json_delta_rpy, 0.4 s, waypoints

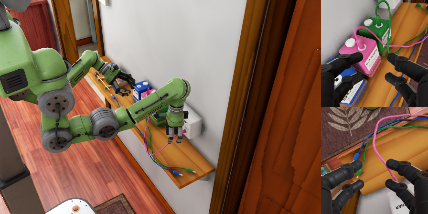R 486 -335 174, -4 3 -100, 55 83 0, 36, tips 18 -26 146, 18 26 147, -18 26 147, -18 -26 147. L 563 79 158, 41 -73 -55, -91 -35 -21, 36, tips 19 26 147, 18 -26 146, -18 -26 147, -18 26 147. Base. Camera -204 -1043 1140, 51 58 -63, 76 -65 1

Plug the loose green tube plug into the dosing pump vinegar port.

{"right": {"position": {"x": -0.1, "y": -48.8, "z": -44.6}, "rotation": {"roll": 0.0, "pitch": 0.2, "yaw": -12.3}, "thumb": {"thumb_x": 0.0, "thumb_y": -0.1, "thumb_z": 0.0}, "index": {"index_x": 0.0, "index_y": 0.1, "index_z": -0.1}, "middle": {"middle_x": 0.0, "middle_y": 0.4, "middle_z": -0.1}, "ring": {"ring_x": 0.0, "ring_y": -0.1, "ring_z": -0.1}}, "left": {"position": {"x": -2.3, "y": 65.8, "z": -45.2}, "rotation": {"roll": 24.5, "pitch": 10.7, "yaw": -8.1}, "thumb": {"thumb_x": 0.0, "thumb_y": 0.1, "thumb_z": 0.0}, "index": {"index_x": 0.0, "index_y": -0.1, "index_z": -0.1}, "middle": {"middle_x": 0.0, "middle_y": -0.7, "middle_z": 0.0}, "ring": {"ring_x": 0.0, "ring_y": -0.2, "ring_z": -0.1}}, "base": {"forward": 0.2, "left": -0.2, "turn_left": 0.0}}
